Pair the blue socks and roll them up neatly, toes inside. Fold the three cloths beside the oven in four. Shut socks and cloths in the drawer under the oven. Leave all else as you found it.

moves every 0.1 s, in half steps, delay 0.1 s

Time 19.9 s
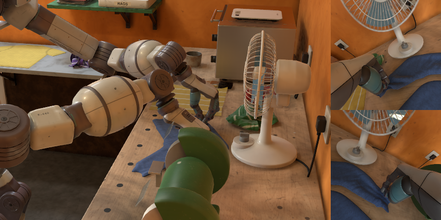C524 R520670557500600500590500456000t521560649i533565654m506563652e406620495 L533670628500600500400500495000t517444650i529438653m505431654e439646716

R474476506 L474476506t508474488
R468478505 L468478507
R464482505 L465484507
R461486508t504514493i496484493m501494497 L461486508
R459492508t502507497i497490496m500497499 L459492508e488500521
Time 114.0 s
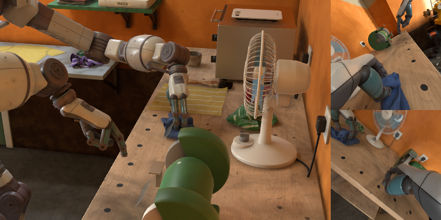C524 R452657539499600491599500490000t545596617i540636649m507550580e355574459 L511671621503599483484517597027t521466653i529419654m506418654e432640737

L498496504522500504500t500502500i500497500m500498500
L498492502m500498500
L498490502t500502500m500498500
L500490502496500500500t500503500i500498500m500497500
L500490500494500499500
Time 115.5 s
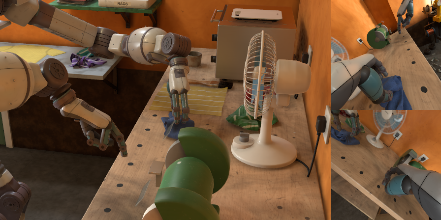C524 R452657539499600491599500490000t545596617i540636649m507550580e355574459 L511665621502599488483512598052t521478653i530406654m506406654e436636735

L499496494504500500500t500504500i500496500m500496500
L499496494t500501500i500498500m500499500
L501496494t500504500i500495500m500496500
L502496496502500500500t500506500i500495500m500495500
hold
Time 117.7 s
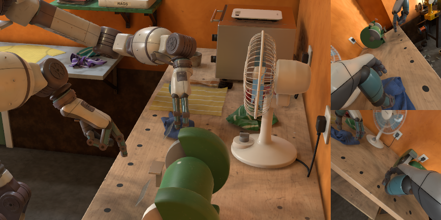C524 R452657539499600491599500490000t545596617i540636649m507550580e355574459 L511666618501600498492502600082t521493653i530391654m505391654e441634729

L500504496504506502500t500504500i500497500m500497500
L500506496t500506500i500494500m500494500
L502516496506502499500t500509500i500491500m500491500
L502526498508502499500t501500500i500501500m501500500
L500528496508500501500t501500500i500501500m501500500
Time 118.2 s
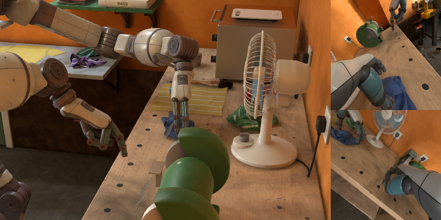C524 R451657539499600491599500490000t545596617i540636649m507550580e355574459 L512670617500600503495497600097t521501653i530384655m506383654e443634726

L500528496508500501500t500503500i500497500m500497500
L502528496510500499500t500506500i500493500m500494500
L502528498508500499500t499500500i500499500m499500500
L500516500504500500500t500500501i500499500m500499500
L500506504t500498500i500501500m500501500
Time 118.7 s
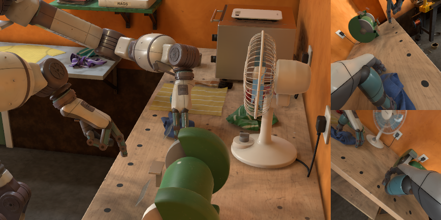C524 R452657539499600491599500490000t545596617i540636649m507550580e355574459 L512677616499600509495491599101t521503653i530381655m506381654e444635723

Li500502500m500501500
L500502504t500499500i500502500m500502500
L500502504t500497500i500503500m500504500
L501502506500498500500t500496500m500502500
Lt500493501i500503501m500502501
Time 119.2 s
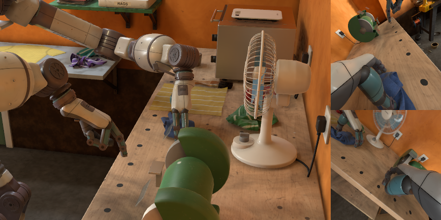C524 R452657539499600491599500490000t545596617i540636649m507550580e355574459 L512677617500600509495491599096t522499653i530384655m506383654e443635724

L500502504i500503500m500502500
L500502504t500495500i500503500m500503500
L500504504i500502500
L500502504t500497500i500502500m500503500
L501502506t500497500i500503500m500504500
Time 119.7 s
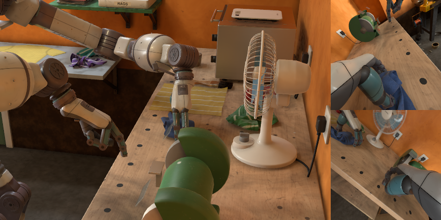C524 R451657539499600491599500490000t545596617i540636649m507550580e355574459 L512677618500600509494491599086t522493654i530388655m506385654e443635725

L501502506500498500500t500497500i500503500m500504500
L500502504498498500500t500497500i500503500
L500500504t500497500i500504500m500503500
L501500506498500500500t500497500m500503500
Lt500497500i500503500m500503500
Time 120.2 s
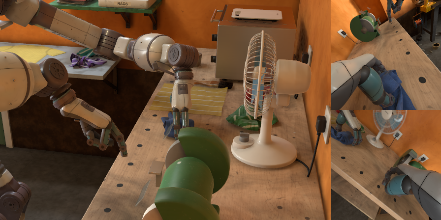C524 R452657539499600491599500490000t545596617i540636649m507550580e355574459 L512677620500600507493493600077t522489654i530393655m506390654e442635726

L500500504498498500500t500496500i500503500m500503500
L500498504i500503500m500503500
L501498506498498500500t500496500i500503500m500503500
L500498504i500503500m500503500
L500500504496500500500t500497499i500503500m500503500
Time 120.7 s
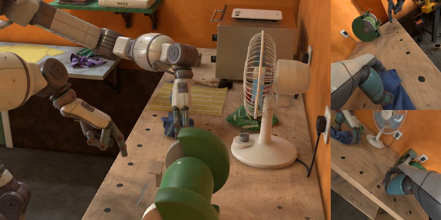C524 R452657539499600491599500490000t545596617i540636649m507550580e355574459 L512677621499600506492494600068t522484654i530397655m506394654e441635727

L500500504t500497499i500503500m500504500
L498498504498500500500t500496500i500503500m500504500
L498498504496498498500t500496500i500504500m500504500
L500498504494498499500t500496500i500504500m500504500
L501500506494498501500t500496500i500504500m500504500
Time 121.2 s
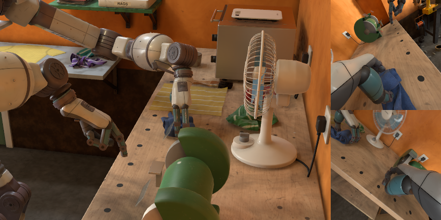C524 R451657539499600491599500490000t545596617i540636649m507550580e355574459 L512676622500600501491499600057t522478653i530403655m506400654e439636730

L501498506494498501500t500496500i500504500m500504500
L499500506494500499500t500496500m500503500e493498515
L500498504494500499500t500496500i500504500m500503500
L500498504494498499500t500496499i500504499m500503499
L498498504494498501500t500496499i500504499m500504500
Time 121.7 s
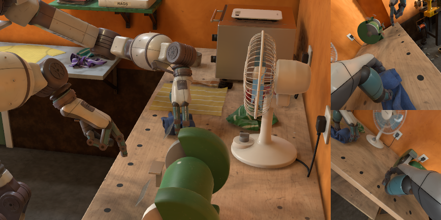C524 R452657539499600491599500490000t545596617i540636649m507550580e355574459 L512676623501600496490504599047t522474653i530408655m506405654e437637733

L499498506494498501500t500496499
L501500506494500499500i500502500
L501500506494500499500i500502500m500502500
L500498504494498501500t500498500i500502500
Lt500498500i500502500m500502500
